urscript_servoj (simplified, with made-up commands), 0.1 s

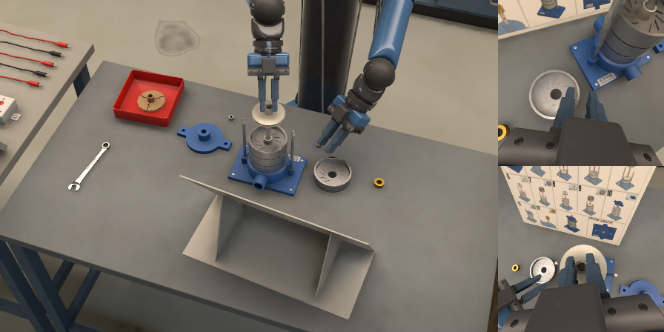R joints -30 -3 110 -7 -67 11, 500 -2 246, 60 21 -77, 34 -94 0, 18. L joints 1 -15 90 33 -47 -55, 435 134 81, 51 -39 -77, -61 -80 0, 21. Torso joints 845. Base. Camera 1539 324 1426, -57 -21 -79, -32 95 -1
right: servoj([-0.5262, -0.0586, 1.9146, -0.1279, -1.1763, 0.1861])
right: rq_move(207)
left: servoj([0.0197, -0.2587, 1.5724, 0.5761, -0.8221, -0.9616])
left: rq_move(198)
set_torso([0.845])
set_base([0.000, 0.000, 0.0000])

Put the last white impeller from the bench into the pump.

right: servoj([-0.5272, -0.0711, 1.8258, -0.1346, -1.0757, 0.2010])
right: rq_move(255)
